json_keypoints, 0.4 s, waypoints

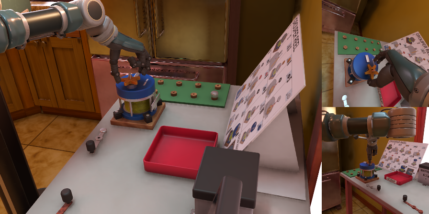R 463 -126 157, 1 0 -100, 77 64 1, 62, tips 15 8 124, 24 85 125, 6 85 125, -10 40 66, -22 39 60. Base. Camera 641 -951 554, -10 85 -52, 99 8 -6
{"arm": {"points": [462.1, -125.6, 277.4, 432.0, -152.5, 157.1, 494.9, -99.7, 157.6], "thumb": [14.8, 8.0, 124.4], "index": [23.5, 85.3, 125.3], "middle": [6.5, 85.1, 125.0], "ring": [-10.0, 40.1, 66.0], "little": [-21.6, 39.4, 59.6]}, "base": [0.0, 0.0, 0.000]}

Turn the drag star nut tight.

{"arm": {"points": [460.8, -124.7, 271.5, 431.7, -148.6, 151.3, 491.7, -101.7, 151.6], "thumb": [14.8, 12.0, 124.4], "index": [23.5, 81.3, 125.3], "middle": [6.5, 81.1, 125.0], "ring": [-10.0, 40.1, 65.9], "little": [-21.5, 39.1, 59.7]}, "base": [-0.1, 0.0, 0.000]}
